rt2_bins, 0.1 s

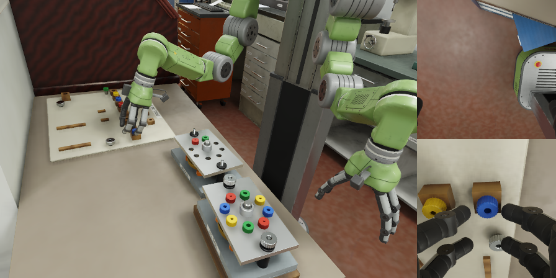R 581 -155 50, 33 -9 -94, 25 97 0, 28, tips 18 -22 146, 18 22 146, -18 22 146, -18 -22 146. L 358 467 73, 0 0 -100, 0 -100 0, 126, tips 18 74 147, 18 -74 147, -18 -74 147, -18 74 147. Base. Camera 914 590 520, -57 -63 -53, -77 64 7

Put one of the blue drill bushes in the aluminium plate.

0 128 128 128 128 128 128 221 128 128 128 128 128 128 128 128 128 128 128 128 128 128 128 128 128 128 0 128 128 128 128 128 128 128 128 128 128 128 128 128 128 128
